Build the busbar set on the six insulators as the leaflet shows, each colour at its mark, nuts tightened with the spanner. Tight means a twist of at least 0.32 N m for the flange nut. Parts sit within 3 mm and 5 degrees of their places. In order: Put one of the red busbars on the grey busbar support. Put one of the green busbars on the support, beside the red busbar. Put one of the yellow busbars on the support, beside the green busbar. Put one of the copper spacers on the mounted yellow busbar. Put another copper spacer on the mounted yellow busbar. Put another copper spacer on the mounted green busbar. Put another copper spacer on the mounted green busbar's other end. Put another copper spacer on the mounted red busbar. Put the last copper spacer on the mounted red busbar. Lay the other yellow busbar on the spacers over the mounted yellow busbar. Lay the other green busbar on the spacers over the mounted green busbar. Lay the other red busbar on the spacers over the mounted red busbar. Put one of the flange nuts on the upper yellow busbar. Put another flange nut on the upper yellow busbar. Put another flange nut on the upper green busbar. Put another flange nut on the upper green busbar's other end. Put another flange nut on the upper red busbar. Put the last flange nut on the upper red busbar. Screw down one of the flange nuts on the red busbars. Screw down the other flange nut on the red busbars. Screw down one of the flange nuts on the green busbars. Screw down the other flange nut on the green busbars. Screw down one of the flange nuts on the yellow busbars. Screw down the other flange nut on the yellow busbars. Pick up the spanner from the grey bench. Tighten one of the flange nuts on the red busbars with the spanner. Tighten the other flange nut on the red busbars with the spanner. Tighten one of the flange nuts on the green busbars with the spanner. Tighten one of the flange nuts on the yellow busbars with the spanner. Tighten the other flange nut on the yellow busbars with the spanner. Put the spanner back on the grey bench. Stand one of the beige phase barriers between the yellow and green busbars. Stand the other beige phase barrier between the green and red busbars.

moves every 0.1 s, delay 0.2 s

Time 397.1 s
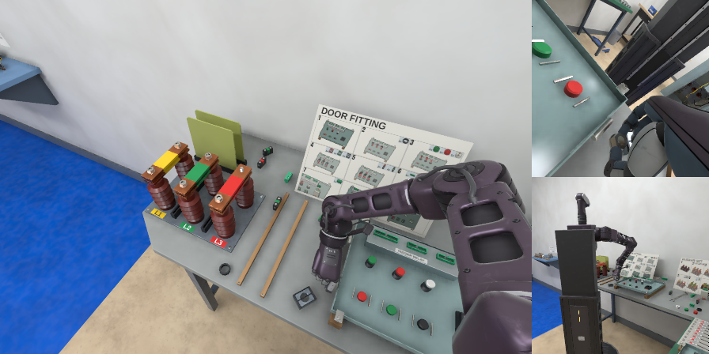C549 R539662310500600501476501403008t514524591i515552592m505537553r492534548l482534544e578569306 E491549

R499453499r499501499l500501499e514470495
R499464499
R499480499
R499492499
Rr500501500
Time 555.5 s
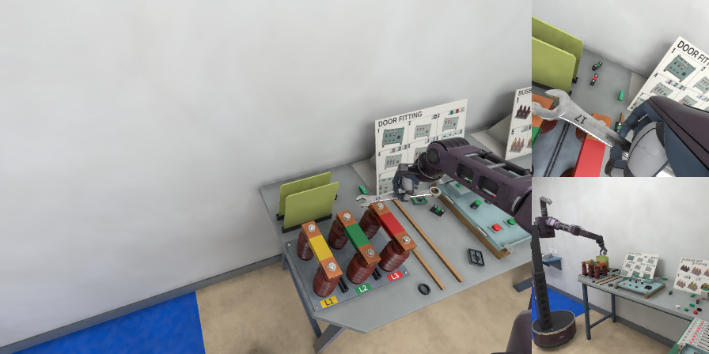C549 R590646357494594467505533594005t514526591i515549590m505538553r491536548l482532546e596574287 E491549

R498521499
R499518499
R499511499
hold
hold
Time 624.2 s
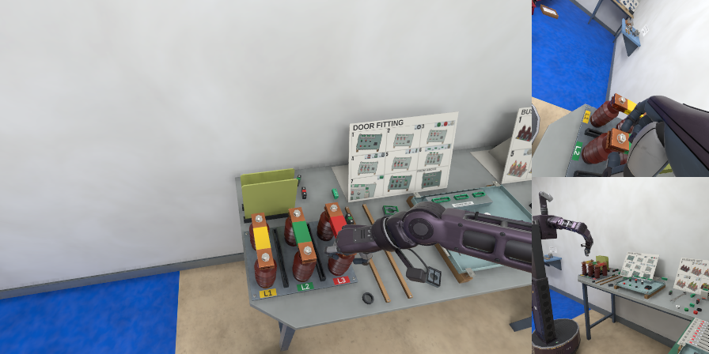C549 R544640311500600500402500522018t514518591i514561591m505537562r492534556l482533550e610566268 E491549

B499526497
B499521498
B499517498
B500513499
B500509499
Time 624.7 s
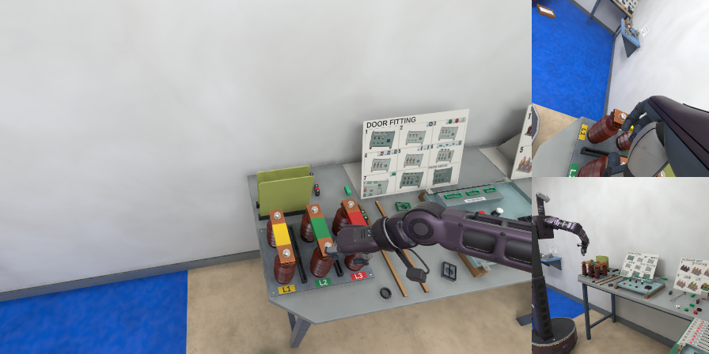C549 R544640311500600500402500522018t514518591i514561591m505537562r492534556l482533550e610566268 E491549

hold
hold
hold
Ri500500501
Rt500499502i500503504m500500503
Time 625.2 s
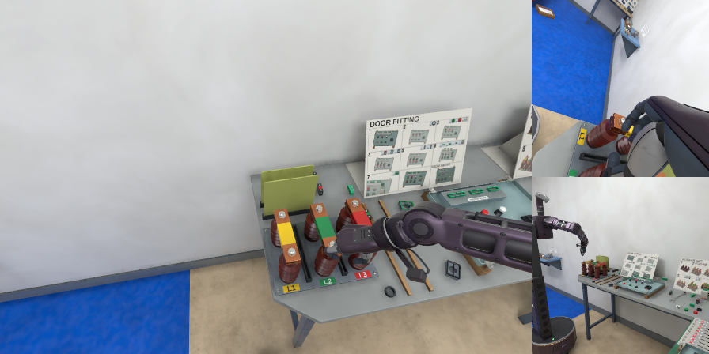C549 R544640311500600500402500522018t514518591i514561591m505537562r492534556l482533550e610566268 E491549

Rt500492510i500511511m499502517
Rt501481513i501521512m499520535
Rt500476509i503520508m500540536
Rt500481503i504513502m501548523
Rt498490500i504506500m501532508
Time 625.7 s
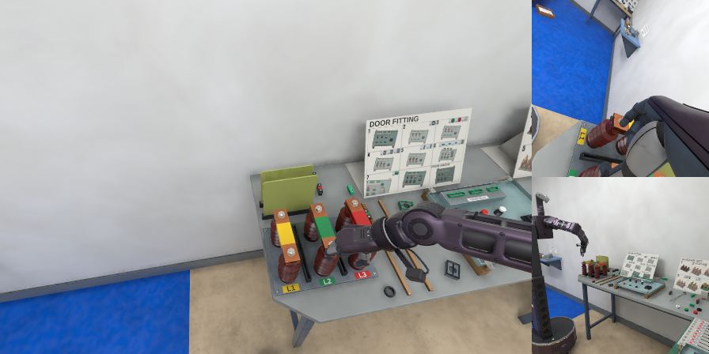C549 R544640311500600500402500522056t514500604i515583605m504555598r492534556l482533550e610566268 E491549

Ri503503499m501517500
hold
Rt500499500m500503500
hold
hold
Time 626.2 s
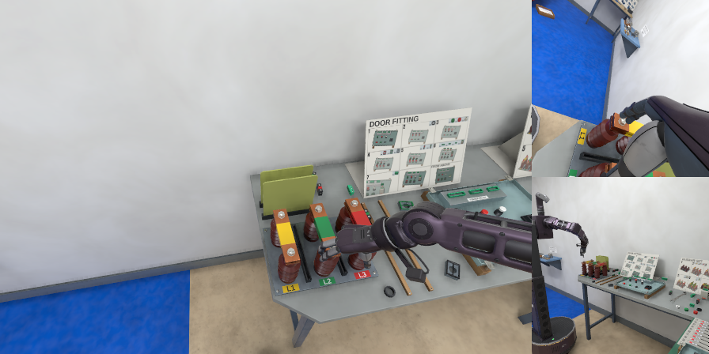C549 R544640311500600500402500522081t513489603i520589604m505590605r492534556l482533550e610566268 E491549

R494501512500506500500t500504501i500495501m500495500
R489502525500512500500t500513501i500484501m500488500
R485504537500516500500t500513501i500485501m500488500
R484505542500518500500i500487500m500488500
R483505545500520500500t500506500i500488500m500488500
R482504545500521500500i500488500m500488500
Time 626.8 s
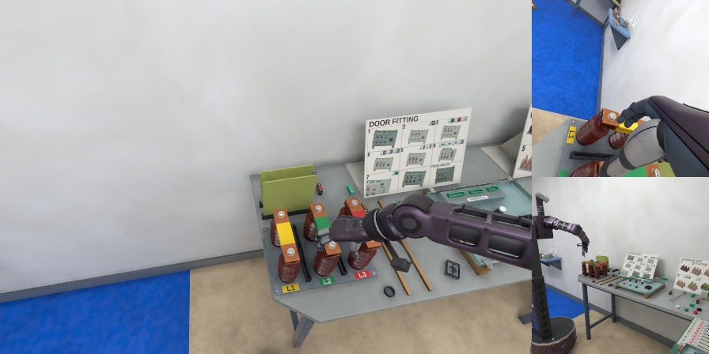C549 R539641323500600500408500540060t513502606i519572605m505576605r492534556l482533550e605572274 E491549

R482504544500521499500t500503498i500489500m500488500
R482504545500521499500t500509500i500495500m500489500
R483504544501520500500t500512500i500497500m500495500
R483504545501520500500t500512500m500497500
R483505545500521500500t500502499i500497499m500497499
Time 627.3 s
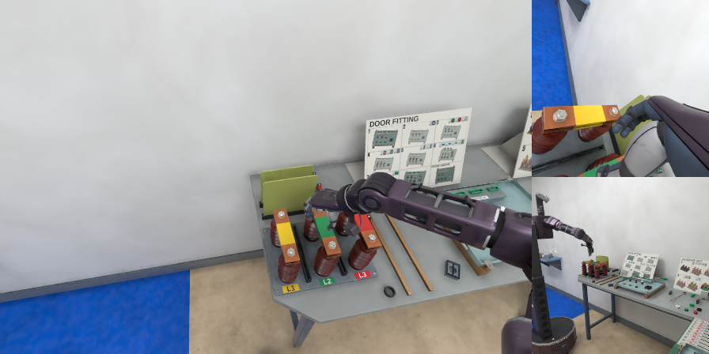C549 R531644346500600499428501569034t513513605i519559605m505559606r492534556l482533550e594582286 E491549

R483504544500521500500t501511497i500493498m500492497r500500498l500500499
R483504544501521499500t500504500i500499500m500498500r500500499l501500500e464510524
R483504544501520499500t501514497i500496499m500495498r500500498l500500499
R483504545501520499500t499499501i500502501m500502501r500500501l500500501
R483504542500520500500t499496501i500504501m500504501
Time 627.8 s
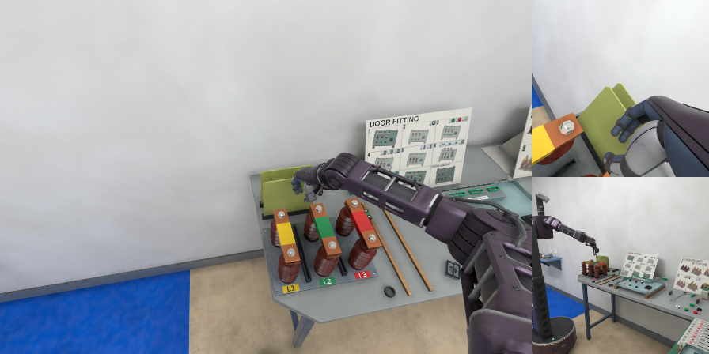C549 R523646368499600499457501590017t514525603i520554604m505554604r492534554l482533549e576588298 E491549

R486504536500517500500
R489502527501513499500
R494501515501508499500
hold
hold
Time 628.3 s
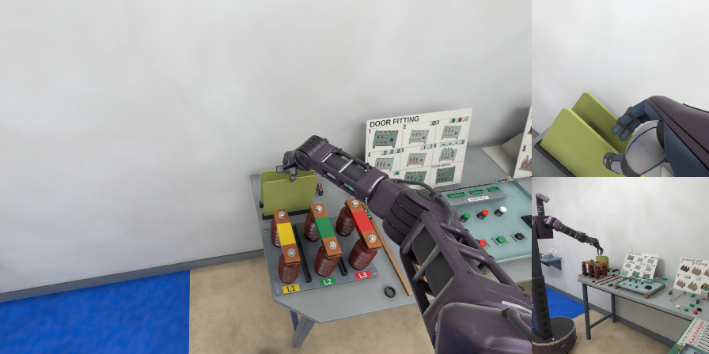C549 R517648384499600499480501598024t513521604i520558605m505557605r492534555l482533550e557589306 E491549

hold
hold
hold
hold
R499499498
hold
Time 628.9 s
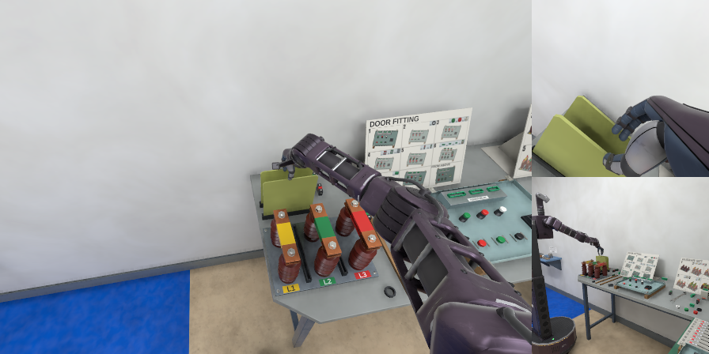C549 R517648384499600499481501598024t512521604i520558605m505558605r492534555l482533550e557589306 E491549

hold
hold
R503506497499500499500
R506513495
R506517495499500499500
R503516497
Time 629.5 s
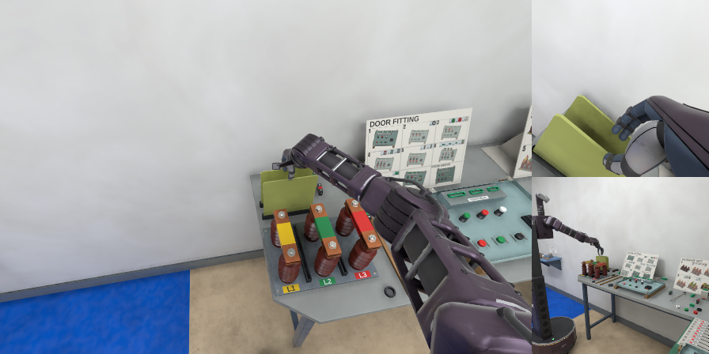C549 R518650384500600498481502598024t512521604i520558605m505558605r492534555l482533550e557590306 E491549

R500515498
R499514498
hold
R499502499
hold
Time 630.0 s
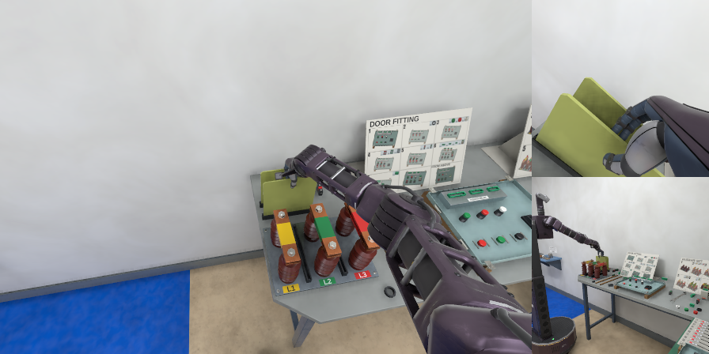C549 R519658383500600497481503598024t512521604i520558605m505558605r492534555l482533550e554593305 E491549

hold
R499499499
hold
Rt500505500i500495500m500496500
hold
Ri500495500m500495500
Rt500503500i500495500m500495500
Rt500503500i500495500m500495500
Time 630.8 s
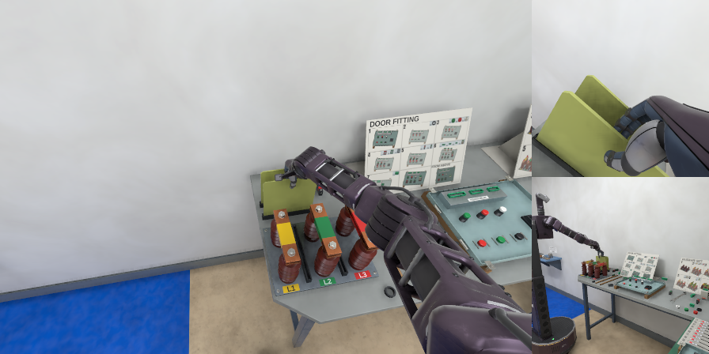C549 R519658383500600497481503598015t513525604i520553605m505553605r492534555l482533550e554593305 E491549

Rt500503500i500495500m500495500
Rt500504500i500494500m500495500
Rt500504500i500494500m500495500
Rt500504500i500495499m500495500
Rt500501500i500497499m500498500
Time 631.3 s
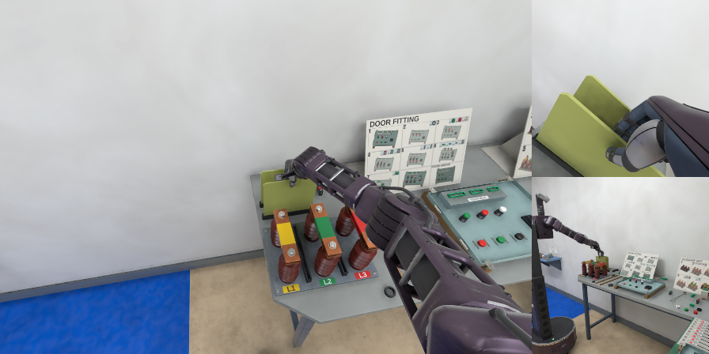C549 R519658383500600497481503598003t513530604i520545606m505546605r492534555l482533550e554593305 E491549

Rt501512495i498494497m500495497r500500499l501500499
Rt503525489i497488495m499490494r500500497l501500498
Rt504532482i496484492m498486491
Rt504530483l501500498
Rt504530483i495483492m498486491r500500498l501500498
Rr500500498
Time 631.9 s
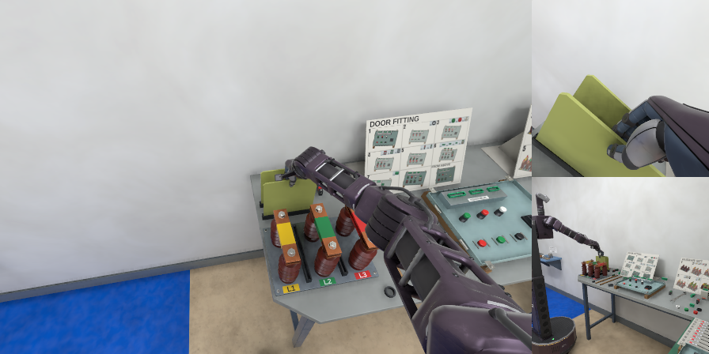C549 R519658383500600497481503598000t513532604i520543605m506543605r492534553l482533548e554593305 E491549

Rr500500498l500500498
hold
Ri496483491r500500498l500500498
Rt506530483
hold
hold
Rt505530483r500501499
hold
Rt504530483
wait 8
R499492499
R499486499
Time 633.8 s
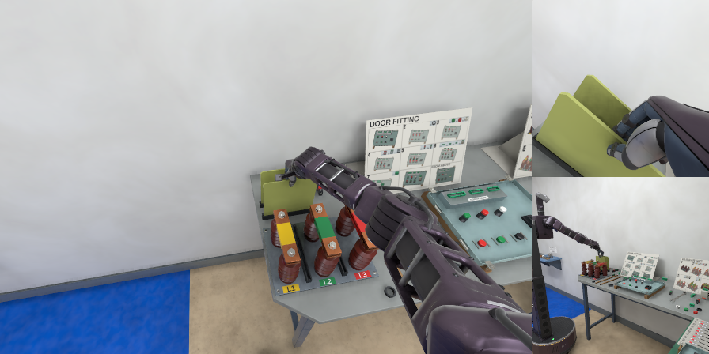C549 R519658383500600498481502598000t513532604i520543605m506543605r492534549l482533544e554593305 E491549

R499482499
R499481498
R499477498
R500473499
R499471499e511487504
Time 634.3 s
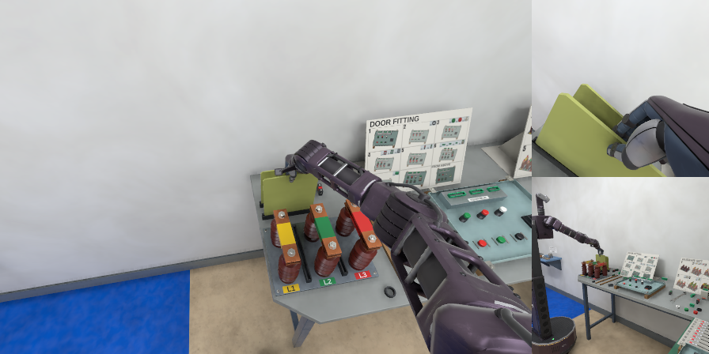C549 R519650383500600498481502598000t513532604i520543605m506543605r492534549l482533544e558590305 E491549

R499471499
R499480498
hold
hold
hold
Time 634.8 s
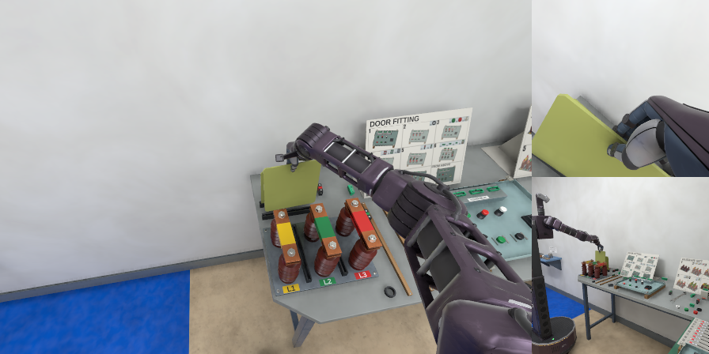C549 R519640383500600497481503598000t513532604i520543605m506543605r492534549l482533544e562586306 E491549

R498482499
R499465499
R499449498
R500446497500499500500
R500449495500496500500
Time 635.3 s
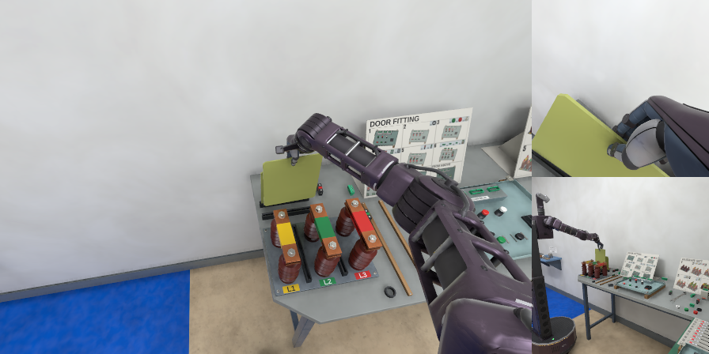C549 R519629383500600498481502598000t513532604i520543605m506543605r492534549l482533544e565582307 E491549

R500458493500493500500
R500469489500490500500
R501479486500486500500e516489496
R501489482500483500500e518491494
R502494480500481500500e518496492
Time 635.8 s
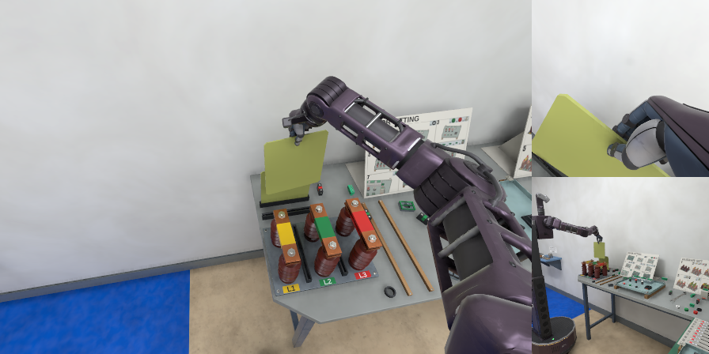C549 R520610379500600498465502594000t513532604i520543605m506543605r492534549l482533544e571575307 E491549

R502497479500479500500
R502498480500479500500
R501498480500479500500
R501497480500480500500
R502497480500480500500
